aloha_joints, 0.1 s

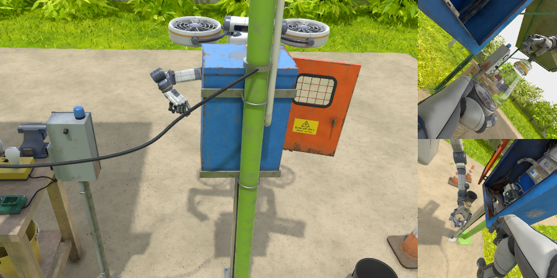R joints -34 72 62 104 115 -99 -53, 295 -376 1138, 1 1 -100, 46 89 1, 39, tips 15 10 115, 15 84 116, 7 44 74, -10 40 66, -21 39 60. L joints 33 7 -90 67 9 33 109, 262 -239 950, -56 -83 1, -82 55 -14, 23, tips 15 -22 124, 21 -67 124, 5 -53 124, -13 -56 120, -28 -88 109. Torso joints 667. Camera 1777 -324 2029, -82 5 -57, 4 100 3
[0.572, 0.115, -1.563, 1.174, 0.159, 0.568, 1.899, 0.24, 0.015, -0.022, 0.124, 0.021, -0.067, 0.124, 0.005, -0.053, 0.124, -0.013, -0.056, 0.120, -0.028, -0.088, 0.109, -0.588, 1.256, 1.088, 1.810, 2.000, -1.733, -0.932, 0.41, 0.015, 0.010, 0.115, 0.015, 0.084, 0.116, 0.007, 0.044, 0.074, -0.010, 0.040, 0.066, -0.021, 0.039, 0.060, 0.667]

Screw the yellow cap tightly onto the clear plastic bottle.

[0.567, 0.105, -1.566, 1.144, 0.158, 0.589, 1.896, 0.08, 0.015, -0.030, 0.123, 0.021, -0.063, 0.123, 0.005, -0.052, 0.124, -0.013, -0.054, 0.119, -0.027, -0.088, 0.109, -0.594, 1.246, 1.078, 1.815, 1.992, -1.722, -0.943, 0.41, 0.015, 0.010, 0.115, 0.015, 0.084, 0.116, 0.007, 0.044, 0.074, -0.010, 0.040, 0.066, -0.021, 0.039, 0.060, 0.693]
